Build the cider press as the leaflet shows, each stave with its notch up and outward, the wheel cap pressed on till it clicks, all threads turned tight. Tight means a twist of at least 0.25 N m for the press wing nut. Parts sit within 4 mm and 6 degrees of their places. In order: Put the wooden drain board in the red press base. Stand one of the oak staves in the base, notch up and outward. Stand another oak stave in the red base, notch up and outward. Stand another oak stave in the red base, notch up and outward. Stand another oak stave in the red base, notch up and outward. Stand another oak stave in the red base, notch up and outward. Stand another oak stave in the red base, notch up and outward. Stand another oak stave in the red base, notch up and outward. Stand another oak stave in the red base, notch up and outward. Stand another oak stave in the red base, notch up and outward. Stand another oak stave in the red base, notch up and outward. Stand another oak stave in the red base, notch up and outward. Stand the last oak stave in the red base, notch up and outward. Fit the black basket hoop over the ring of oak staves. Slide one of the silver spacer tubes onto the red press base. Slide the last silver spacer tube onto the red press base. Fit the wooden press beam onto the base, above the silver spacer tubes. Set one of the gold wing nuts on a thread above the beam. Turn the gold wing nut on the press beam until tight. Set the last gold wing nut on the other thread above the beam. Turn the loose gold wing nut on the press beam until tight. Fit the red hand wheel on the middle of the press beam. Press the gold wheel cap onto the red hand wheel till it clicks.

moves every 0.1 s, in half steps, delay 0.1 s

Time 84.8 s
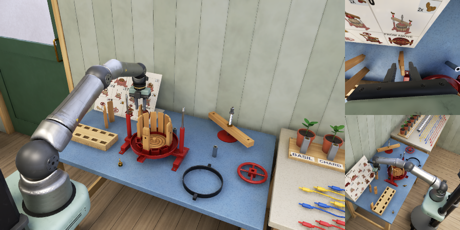C531 R460676568500600500597500477025e430595486

R500502500
hold
R500498500
R500478500
R501450498
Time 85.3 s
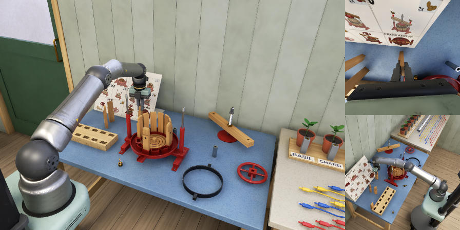C531 R460676568500600499597500477009e430594486

R500418489501498498500
R502396479500496500500
R500388463500494500500
R503394447500492500500
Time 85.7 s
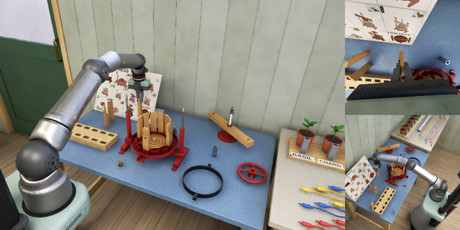C531 R461656565500600500598500479009e429580480

R503400432500490500500
R505410422499488502500
R504420413499486502500
R503428404498484499500
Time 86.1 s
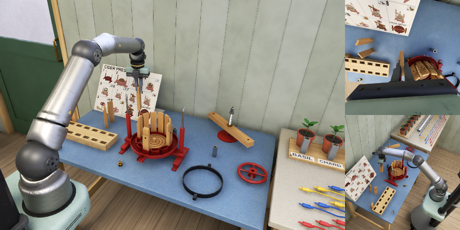C531 R462633547500600501599500489009e427559464

R503436395498482499500
R504448391497482501500
R506464388497482501500
R505482389500482500500
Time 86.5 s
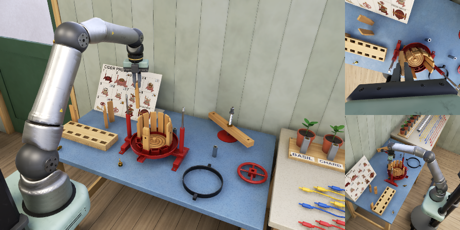C531 R463622526500600500600500501009e423543444

R504510406500486500500
R503542432497490501500
R503578467497494501500
R503602488
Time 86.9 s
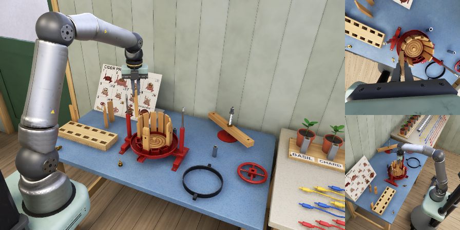C531 R464630508500600500599500511009e422538435

R501606498e512520538
R499596502
R499574502
R500552500
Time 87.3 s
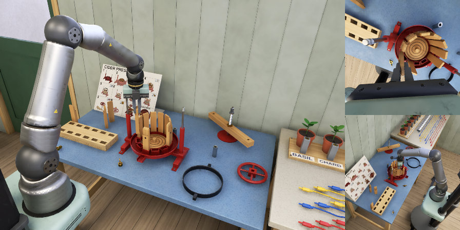C531 R464651508500600500599500511009e425543443

R501530498
R500512500
hold
hold
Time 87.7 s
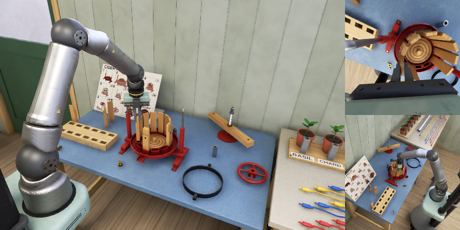C531 R464656507500600500599500511009e426544444

R500500500
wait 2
R500504500
R500508500
R498512499
R498514499
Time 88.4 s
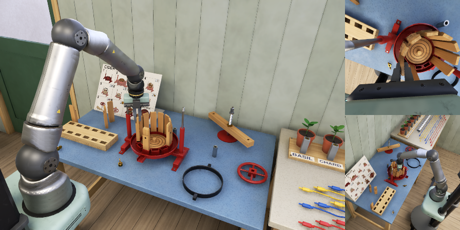C531 R464657507500600500599500511009e426545445

R499516502
R499518502
R500524500
R500526500
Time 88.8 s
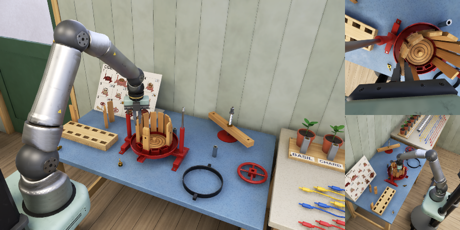C531 R464662508500600500599500511009e427546447

R500518500
hold
hold
R500502500500500500513
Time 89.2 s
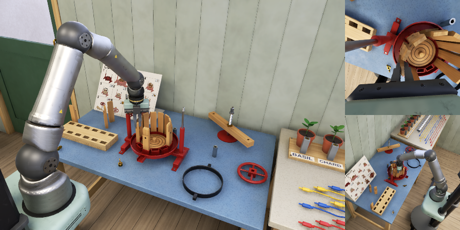C531 R464664508500600500599500511009e428547448

hold
hold
hold
R500486500
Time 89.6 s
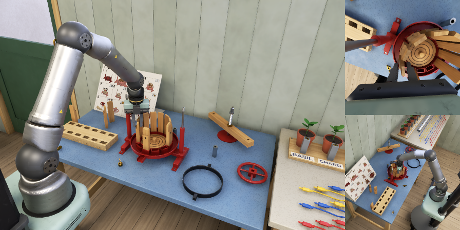C531 R464664507500600500599500511022e428547448

R501462503
R501436518500498500512
R504416543
R502416572500496500500
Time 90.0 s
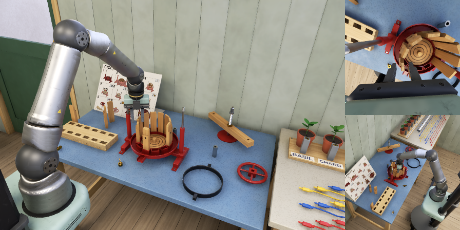C531 R464651512500600500599500512034e426545445

R501432596500492500500
R492456612500490500500
R478474619500490500500
R462490616500490500500
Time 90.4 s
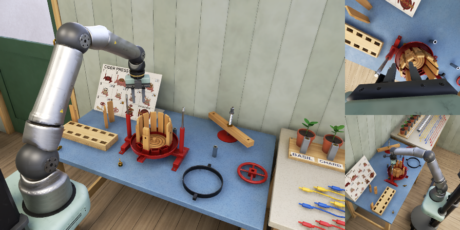C531 R463640532500600500598500518034e427552457

R443506611500488500500
R425518597500488500500
R410526580501488498500
R398534562503490499500
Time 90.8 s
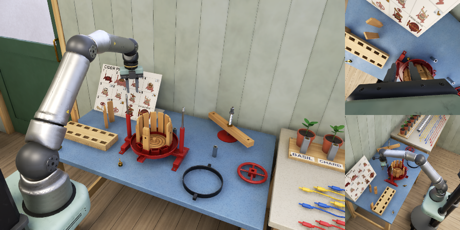C531 R448641555500600499596500526034e422565471

R391542543502490501500
R391548528500490500500
R391554517500492500500
R404560507502494501500
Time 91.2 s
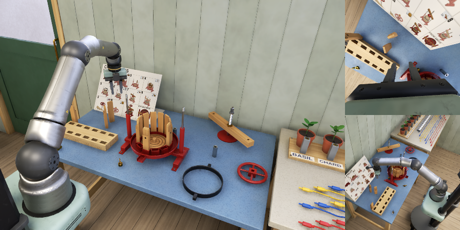C531 R421653564500600500594500534034e412570477

R430562501502494501500
R460554498
R485542500
R498526499
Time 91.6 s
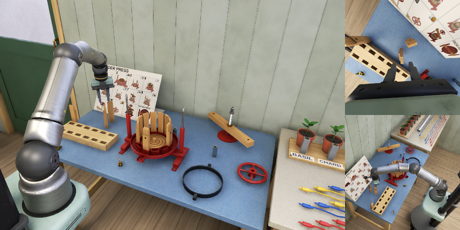C531 R411664563500600500593500537034e408572479

hold
hold
hold
hold
R502520501
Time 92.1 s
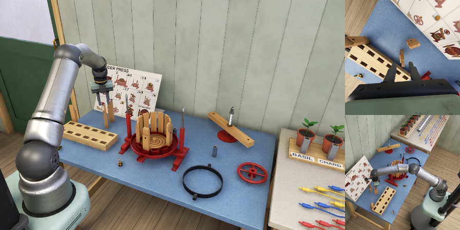C531 R411666563500600500593500537034e408573480

R501538503
R499546502
R500540500
R501526498
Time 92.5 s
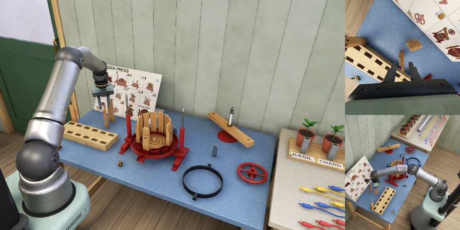C531 R411675564500600500593500537034e408576482

R502514501500502500466
hold
hold
hold
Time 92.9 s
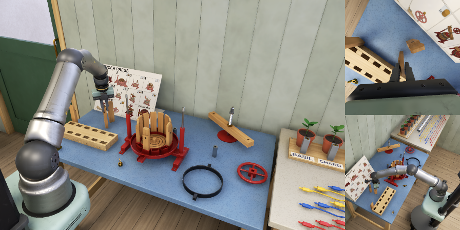C531 R411676564500600500593500536009e409577483

R500496500
R500476500
R500452496
R497428475500498500500
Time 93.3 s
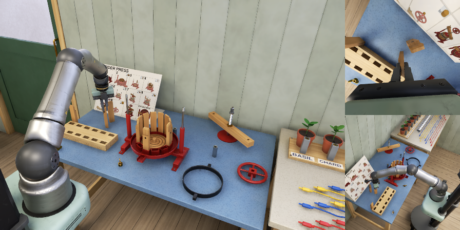C531 R411673564500600500593500536009e408575481

R497412451498496499500
R497410429498494499500
R501420416500494500500
R507428405500494500500
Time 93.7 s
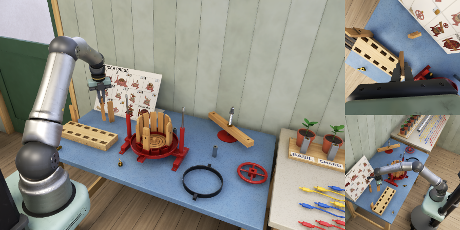C531 R410655552500600500592500539009e408556466

R513434401497494501500
R520438400497492501500
R531442400498490499500
R545446404498490499500
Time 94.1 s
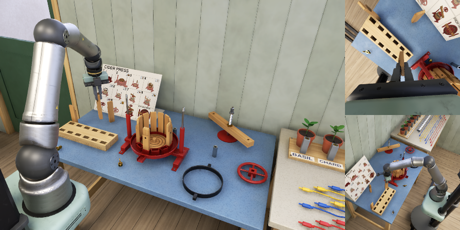C531 R416638527500600501589499545009e409541445

R559452410497492501500
R574460416497492501500
R586466423500490500500
R596478436500490500500
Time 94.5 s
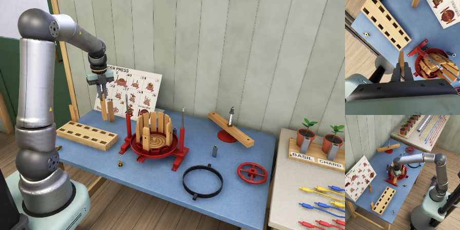C531 R431629509500600501586500551009e411534428

R604490448498490499500
R611506462498492499500
R612522471500492500500
R599548481500492500500
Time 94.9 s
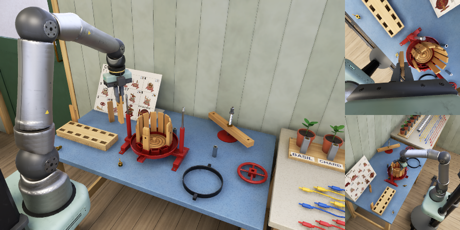C531 R455630500499600500582500557009e416535427

R581572488
R549588497501498498500e533522546
R520590498
R502572501
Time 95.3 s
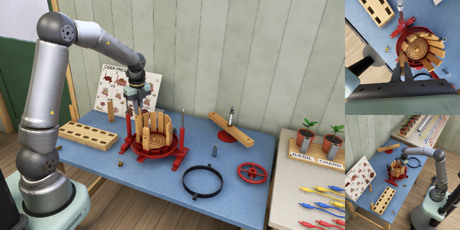C531 R467648498500600500581500559009e424540436

R500550500
R500528500500500500500
R498512499
hold
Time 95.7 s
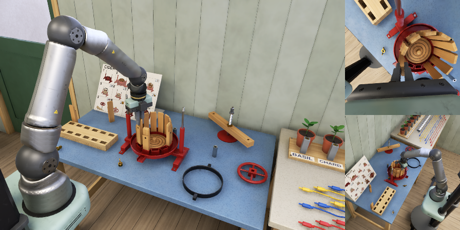C531 R468655498500600500581500559009e426542440

R499500502
hold
R500500500
hold
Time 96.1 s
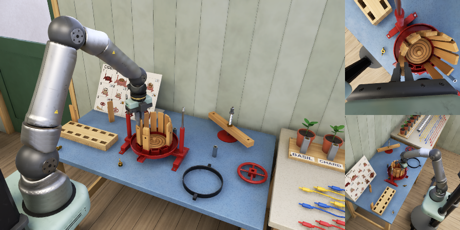C531 R467656498500600500581500559009e426542440

R500504500
R499508502
R499512502
R500514500
R500516500
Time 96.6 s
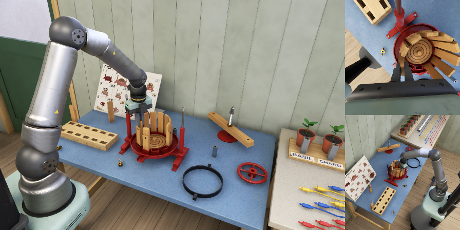C531 R467658498500600500581500559009e427542441

R500518500
R500524500
R500526500
R500516500
